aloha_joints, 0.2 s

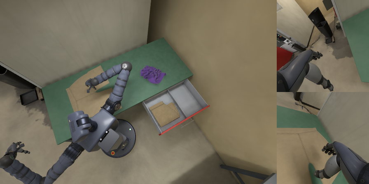R joints -17 119 16 140 -112 45 -113, 419 -255 994, 0 0 -100, 99 17 0, 72, tips 15 3 124, 21 90 125, 4 91 125, -13 91 121, -28 92 108. L joints 16 69 25 115 73 -100 15, 432 458 1078, 0 0 -100, -100 0 0, 96, tips 15 12 123, 21 -106 124, 4 -106 125, -13 -107 122, -28 -104 102. Torso joints 655. Base. Camera -275 -89 2183, 21 -32 -92, -81 -59 1
[0.284, 1.199, 0.428, 2.009, 1.273, -1.752, 0.269, 1.00, 0.015, 0.012, 0.123, 0.021, -0.106, 0.124, 0.004, -0.106, 0.125, -0.013, -0.107, 0.122, -0.028, -0.104, 0.102, -0.304, 2.076, 0.271, 2.440, -1.948, 0.790, -1.978, 0.75, 0.015, 0.003, 0.124, 0.021, 0.090, 0.125, 0.004, 0.091, 0.125, -0.013, 0.091, 0.121, -0.028, 0.092, 0.108, 0.655, 0.000, 0.000, 0.000]

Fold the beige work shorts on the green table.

[0.279, 1.195, 0.438, 2.012, 1.271, -1.756, 0.267, 1.00, 0.015, 0.012, 0.123, 0.021, -0.106, 0.124, 0.004, -0.106, 0.125, -0.013, -0.107, 0.122, -0.028, -0.104, 0.102, -0.301, 2.076, 0.272, 2.444, -1.949, 0.793, -1.975, 0.75, 0.015, 0.003, 0.124, 0.021, 0.090, 0.125, 0.004, 0.090, 0.125, -0.013, 0.090, 0.121, -0.028, 0.092, 0.108, 0.655, 0.012, -0.001, -0.110]
